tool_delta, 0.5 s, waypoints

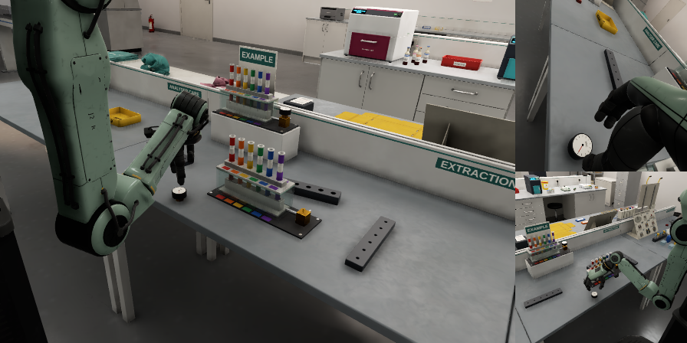R -202 496 940, 0 100 0, -30 0 95, 54, tips 19 20 149, 30 93 150, 8 93 150, -13 48 79. Base. Camera 587, 2 45 89, 100 -5 0

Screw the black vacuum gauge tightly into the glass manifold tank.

R502500549499500498501t500501500r500500500 B500500500
